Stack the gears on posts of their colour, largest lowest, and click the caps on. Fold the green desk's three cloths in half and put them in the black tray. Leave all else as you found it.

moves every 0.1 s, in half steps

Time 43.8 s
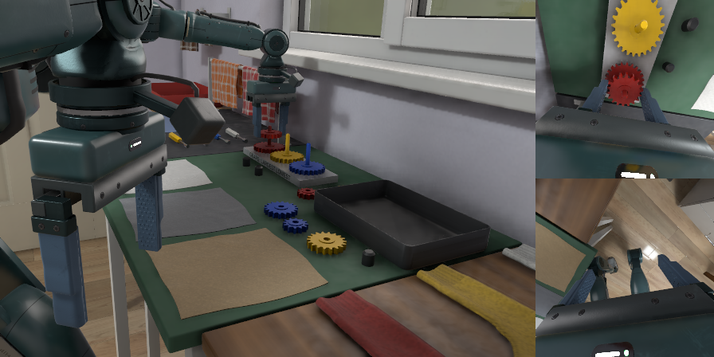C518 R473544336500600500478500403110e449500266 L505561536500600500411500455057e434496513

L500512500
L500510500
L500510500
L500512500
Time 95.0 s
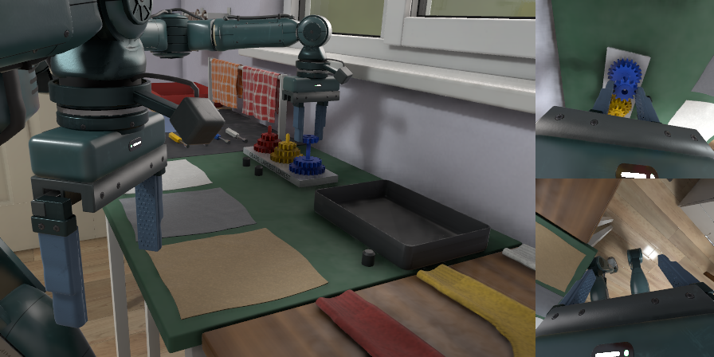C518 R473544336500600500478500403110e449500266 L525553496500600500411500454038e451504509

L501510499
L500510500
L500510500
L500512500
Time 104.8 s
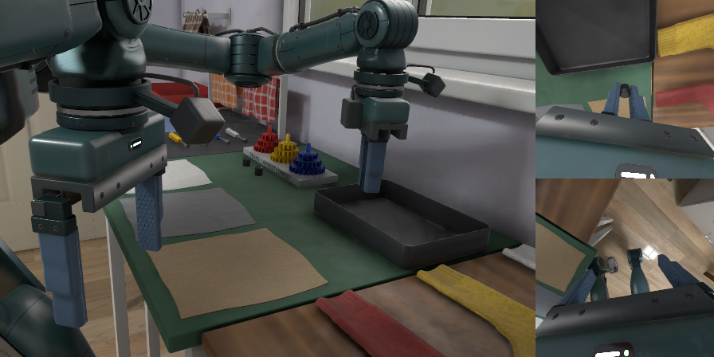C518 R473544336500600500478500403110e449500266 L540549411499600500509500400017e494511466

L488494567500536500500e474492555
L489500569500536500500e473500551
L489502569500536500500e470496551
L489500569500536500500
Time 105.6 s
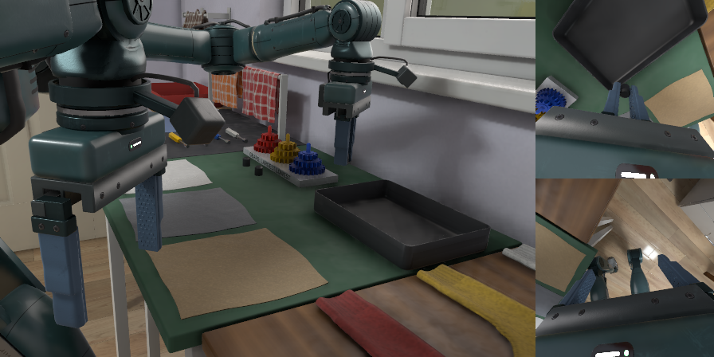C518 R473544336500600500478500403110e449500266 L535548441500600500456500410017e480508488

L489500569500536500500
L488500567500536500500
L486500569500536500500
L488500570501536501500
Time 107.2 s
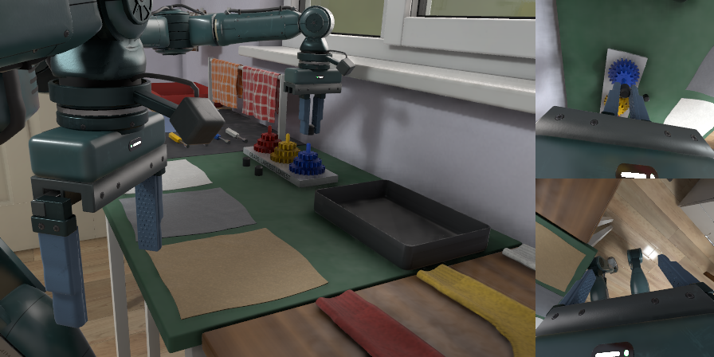C518 R473544336500600500478500403110e449500266 L525550496500600500411500454017e452502508

L498520511
L500516503
L500508500
L500502500500502500500
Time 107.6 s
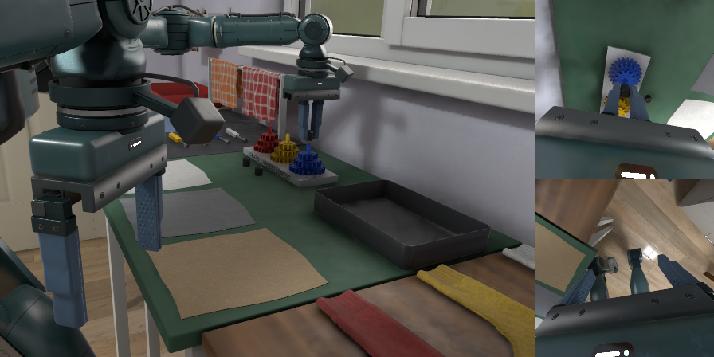C518 R473544336500600500478500403110e449500266 L525553497500600500411500454017e451502509

hold
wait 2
L501502499
L501504499
L499506499
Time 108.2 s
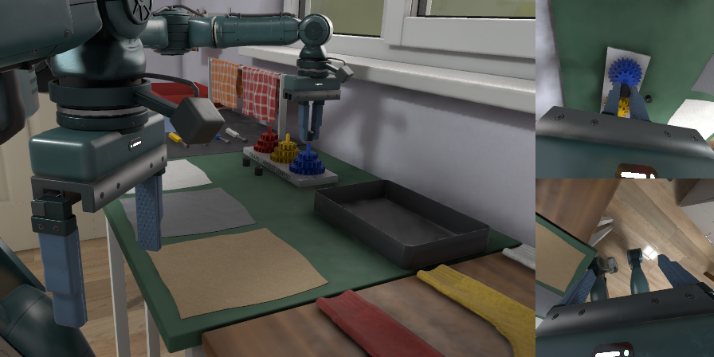C518 R473544336500600500478500403110e449500266 L525553496500600500411500455017e452502509

L499508499
L500510500
L500512500
L500512500
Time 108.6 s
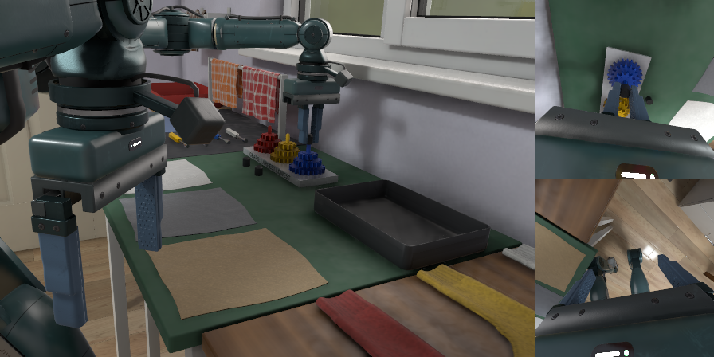C518 R473544336500600500478500403110e449500266 L525555496500600500411500455017e451502509

L500512500
L500512500
L500510500
L500500500
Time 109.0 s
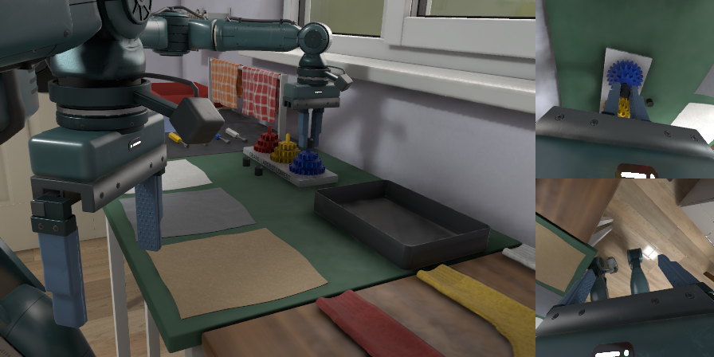C518 R473544336501600500478500403110e449500266 L525557496500600500411500455017e451502509

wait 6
L500502500
L499504501
L499506501
L500508500
L500510500
hold
L499512501
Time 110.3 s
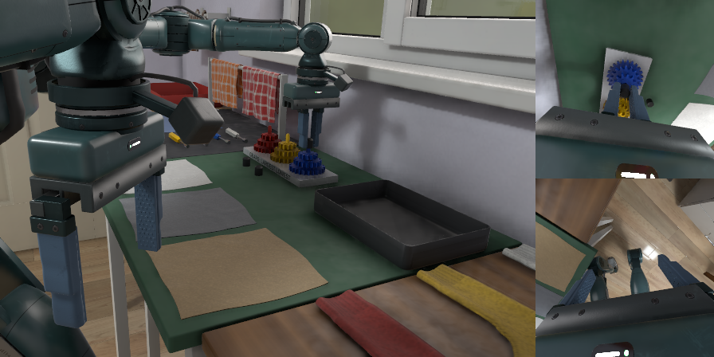C518 R473544336501600500478500403110e449500266 L525557496500600500411500455017e451502509

L499514501
L499516501
L499518501
hold
L499522501
hold
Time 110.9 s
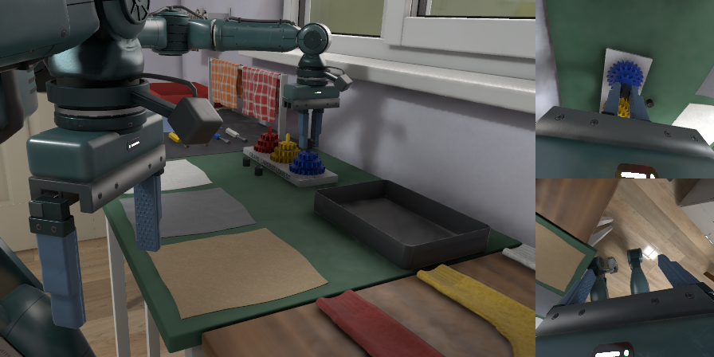C518 R473544336501600500478500403110e449500266 L525557496501600500411501455017e451502509

L499526501
hold
L499530501
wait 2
L499524501
L499520501
L499514501
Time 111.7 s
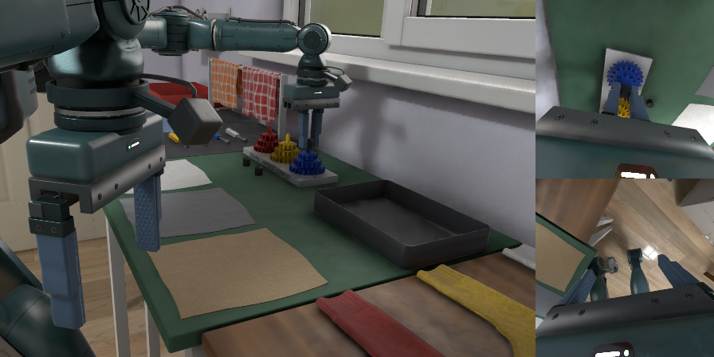C518 R473545336501600500478500403110e449500266 L525557496501600500411500455017e451502509

L499510501
L499504501
L499500501
L499498501
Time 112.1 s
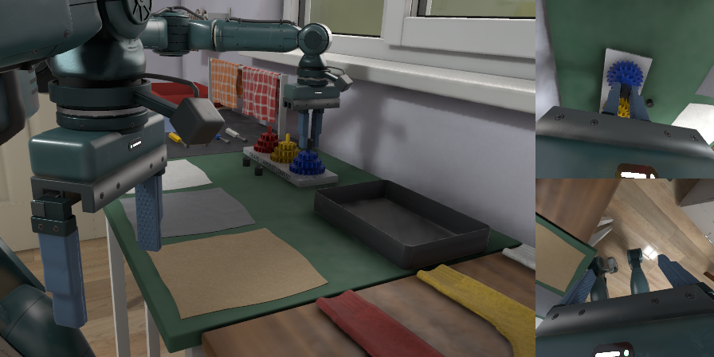C518 R473544336500600500478500403110e449500266 L525557496500600500411500455017e451502509

L499496501
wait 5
L500500500500500500500
hold
hold
hold
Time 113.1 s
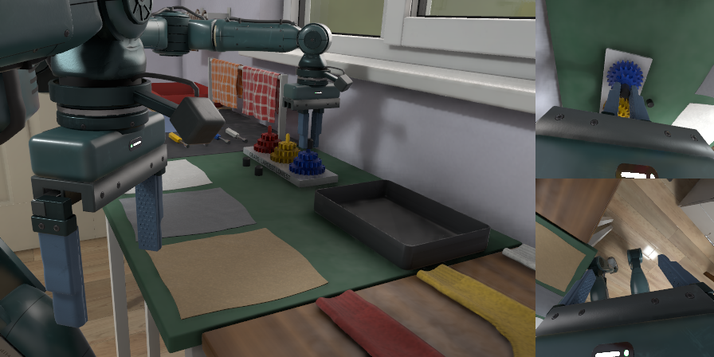C518 R473544337500600500478500403110e449500266 L525557496500600500411500455017e451502509

L500500500500500500516
hold
hold
hold
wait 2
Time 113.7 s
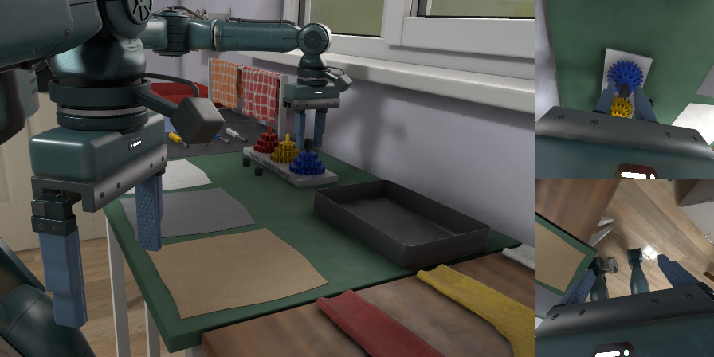C518 R473544336500600500478500403110e449500266 L525557496500600500411500455033e451502509

L500490500
L499480501
L496468502
L490464502
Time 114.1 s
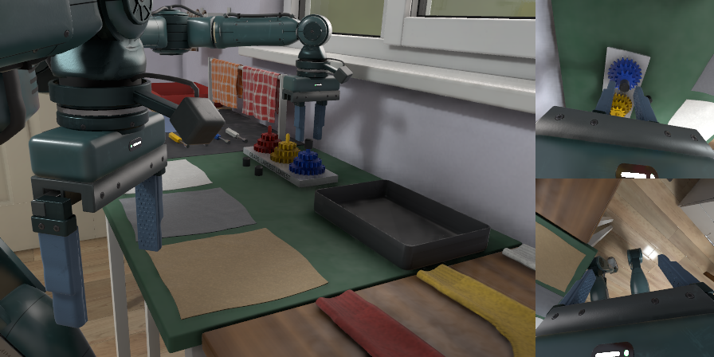C518 R473544336500600500478500403110e449500266 L525552496500600500411500455033e451502509

L472468504
L451478507
L431492511500498503500
L424506512
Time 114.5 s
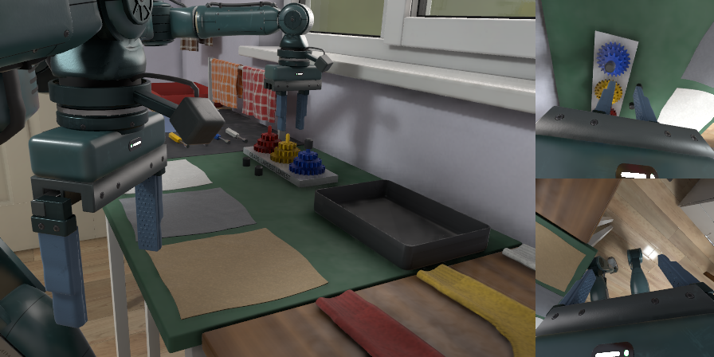C518 R473544336500600500478500403110e449500266 L513548498500600500411500454033e442498512

L424518512
L430530509
L445550507
L466566505
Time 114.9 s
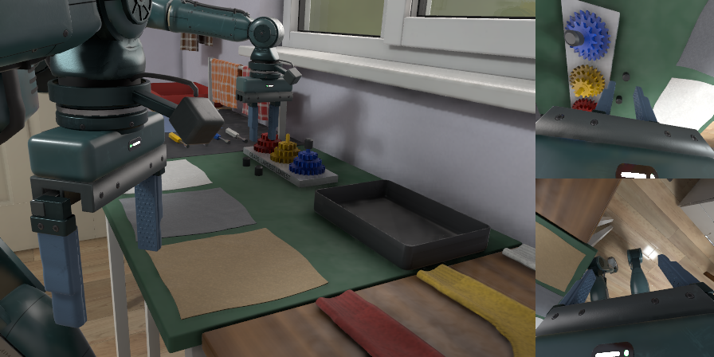C518 R473544336500600500478500403110e449500266 L500557500499600500411500454033e428491513

L485572502
L496566502
L500554500
L500544500
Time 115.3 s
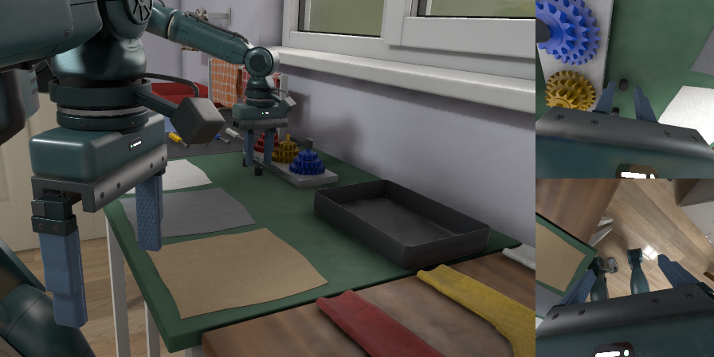C518 R473544336500600500478500403110e449500266 L499570500499600500411499454033e429491513

L500530500
L500518500
L500508500
hold
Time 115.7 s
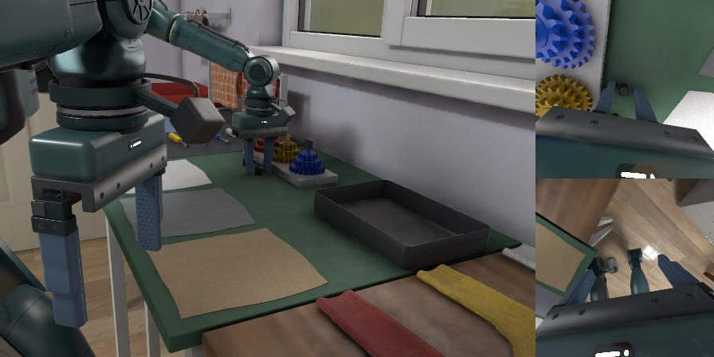C518 R473544336500600500478500403110e449500266 L499573500499600500411499454033e431491513

hold
L500500500500500500467
hold
hold
hold
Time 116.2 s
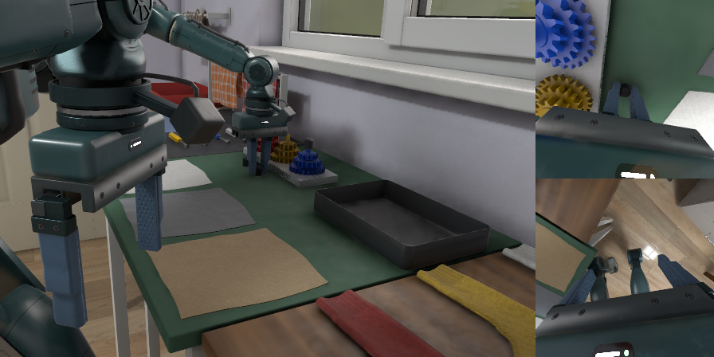C518 R473544336500600500478500403110e449500266 L499573500499600500411499454018e431491513

hold
hold
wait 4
L500492500e493508502
L500482500e487504502
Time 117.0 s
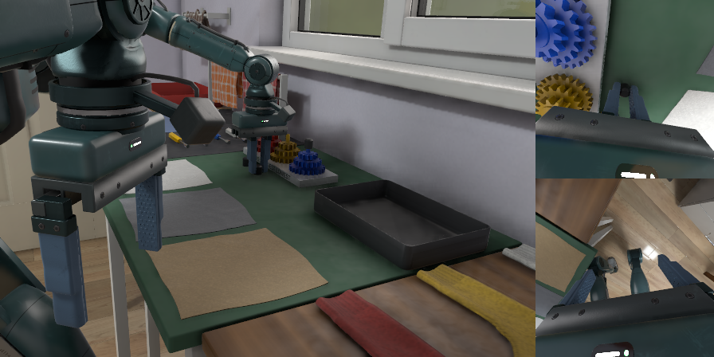C518 R473544337500600500478500403110e449500266 L499572500499600500411499454017e430492513

L500470500
L499460501
L500444500
L501432501
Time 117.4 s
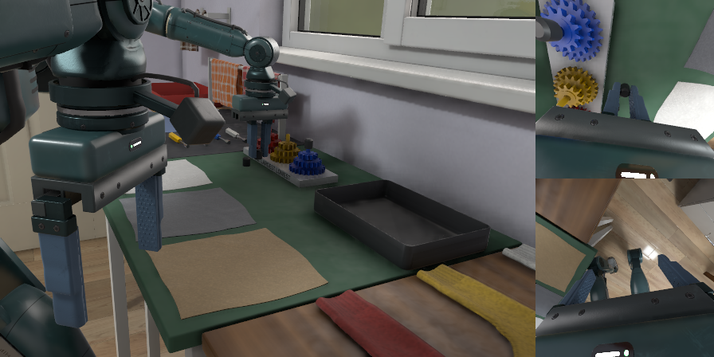C518 R473544337500600500478500403110e449500266 L499562500499600500411500454017e428491513

L509426508
L518430519
L536448535
L549470547
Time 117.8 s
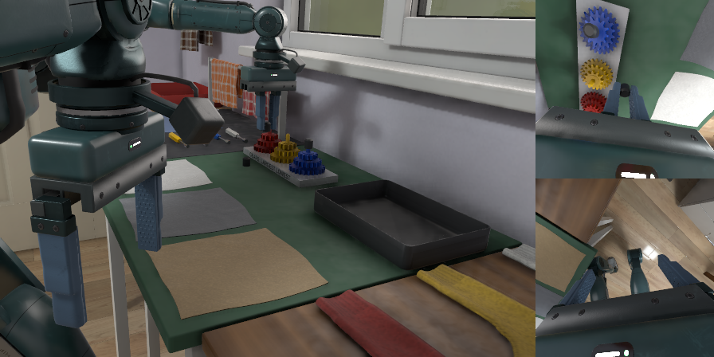C518 R473544336500600500478500403110e449500266 L504549506499600500411499454017e429492513

L555488552
L549500550501500499500
L537512539
L525520526
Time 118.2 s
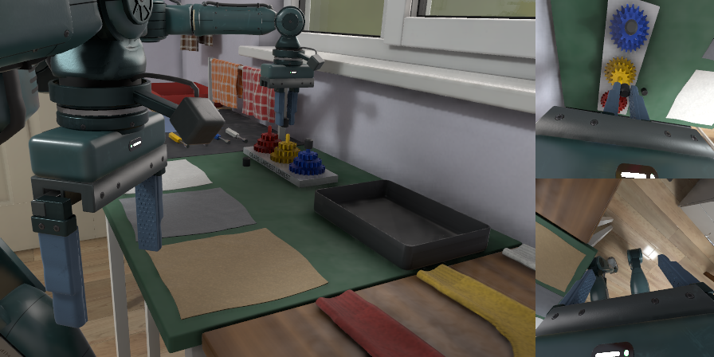C518 R473544337500600500478500403110e449500266 L513550515499600499411499454017e438496512

L513520515
L503516506
L500510500
hold
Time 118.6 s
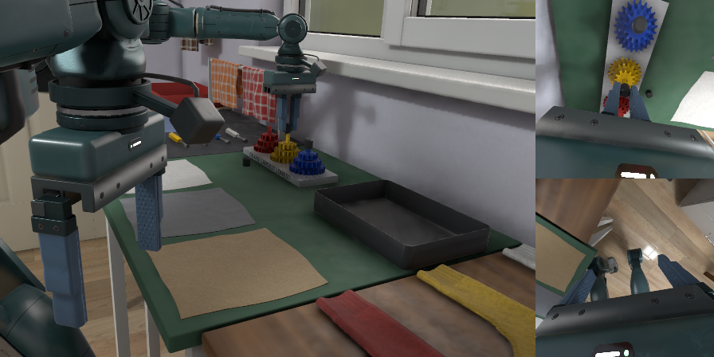C518 R473544336500600500478500403110e449500266 L514553516500600500411500454017e440496512

L500500500
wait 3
L501502499
L503504500
L501508501
L499510501
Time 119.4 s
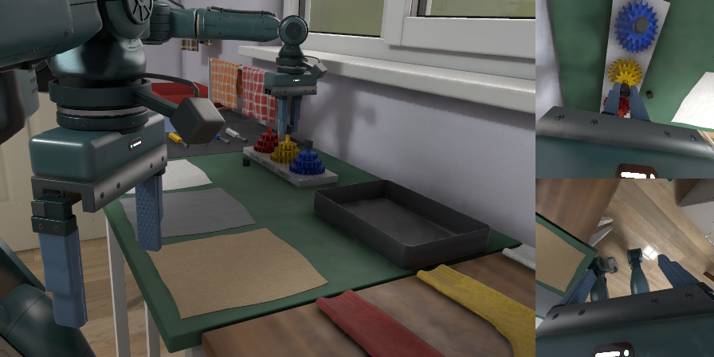C518 R473544336500600500478500403110e449500266 L515553516500600500411500454017e440497512

L500510500
L500508500
L500510500
L499510501
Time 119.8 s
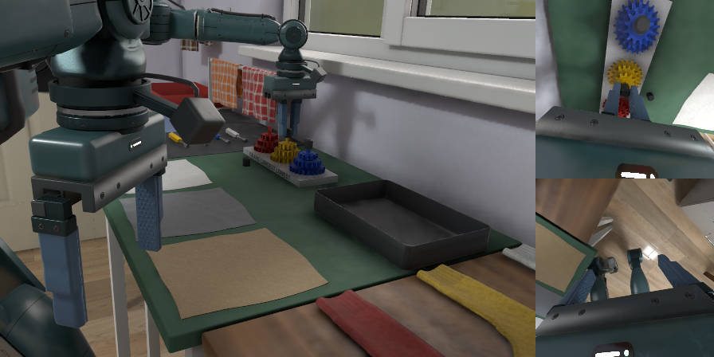C518 R473544336500600500478500403110e449500266 L515556516500600500411500454017e440497512

L499510501
L499510501
L500500500
hold
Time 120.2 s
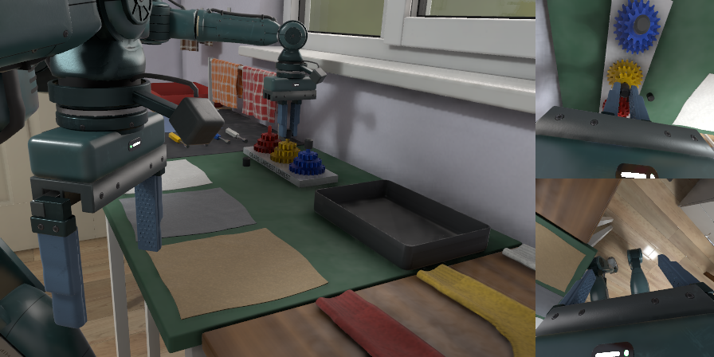C518 R473545336500600500478500403110e449500266 L515556516500600500411500454017e440497512

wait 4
L499502501
L499504501
hold
L500508500
hold
L500510500
L499512501
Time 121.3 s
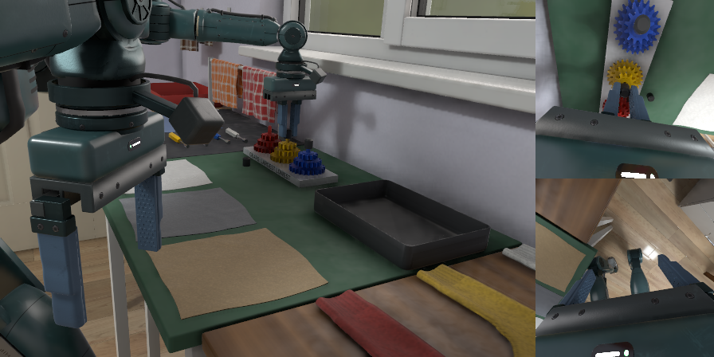C518 R473544336501600500478500403110e449500266 L515556516500600500411500454017e440497512

L499514501
L499516501
hold
L499518501
L499520501
L499522501
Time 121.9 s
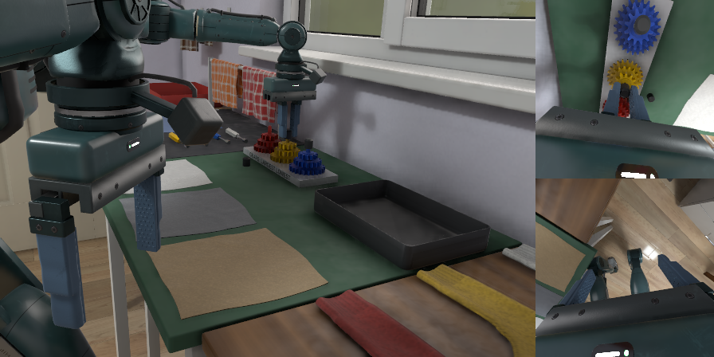C518 R473544336501600500478500403110e449500266 L515556516501600500411501454017e440497512

L499524501
L499526501
L499528501
L499530501
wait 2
L499524501
L499520501
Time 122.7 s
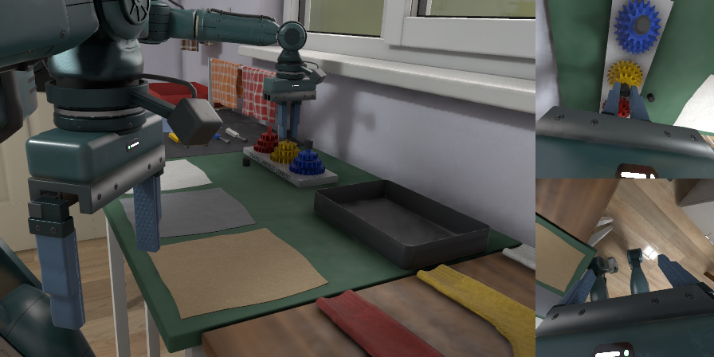C518 R473545336501600500478500403110e449500266 L515556516501600500411501454017e440497512

L499514501
L499510501
L499504501
L499500501
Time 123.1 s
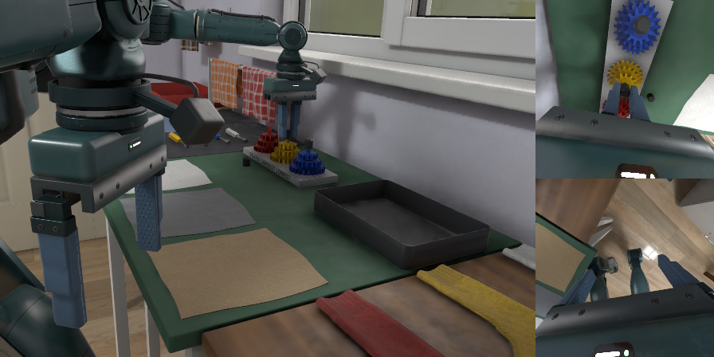C518 R473544336500600500478500403110e449500266 L515556516500600500411500454017e440497512

L499498501
hold
L499496501500500500500
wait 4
L500500500
hold
hold
hold
L500500500500500500516
